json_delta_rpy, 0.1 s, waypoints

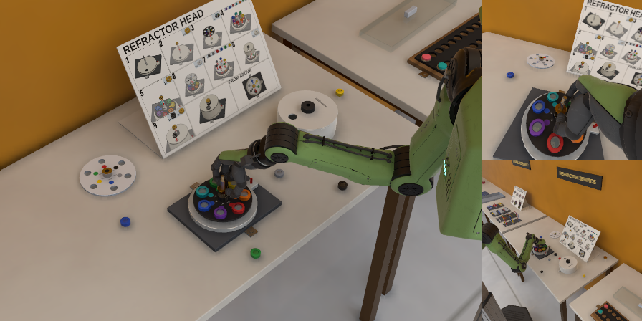R 537 -269 61, 23 27 -93, 66 -75 -5, 9, tips 17 30 107, 18 63 107, 6 44 66, -10 41 59. Base. Camera 379 867 1286, 7 -71 -70, -99 -11 1

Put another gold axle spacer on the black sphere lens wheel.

{"arm": {"position": {"x": -0.1, "y": -0.1, "z": -11.6}, "rotation": {"roll": 0.0, "pitch": 0.0, "yaw": 0.2}, "grip": 0.06, "thumb": {"thumb_x": 0.7, "thumb_y": 2.0, "thumb_z": -1.0}, "index": {"index_x": 0.0, "index_y": -3.7, "index_z": -1.4}, "middle": {"middle_x": 0.0, "middle_y": 0.0, "middle_z": 0.1}, "ring": {"ring_x": -0.1, "ring_y": 0.8, "ring_z": -1.4}}, "base": {"forward": 0.1, "left": 0.0, "turn_left": 0.0}}
